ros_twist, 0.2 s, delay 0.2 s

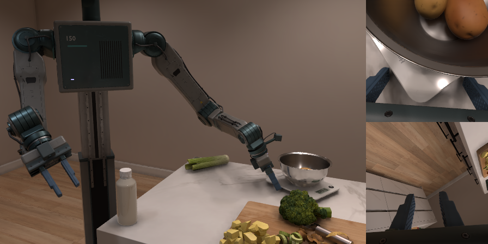R 708 -143 192, 59 43 -68, -27 90 33, 36. L 494 603 20, 19 46 -87, 92 -39 -1, 110. Camera 1569 -141 552, -92 32 -23, 33 94 0

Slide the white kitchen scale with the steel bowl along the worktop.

right_twist: {linear: {x: 0.000, y: -0.001, z: 0.000}, angular: {x: 0.00, y: 0.00, z: 0.00}}
right_gripper: {position: 0.036}
left_twist: {linear: {x: 0.044, y: 0.080, z: 0.000}, angular: {x: 0.00, y: -0.02, z: 0.01}}
left_gripper: {position: 0.110}
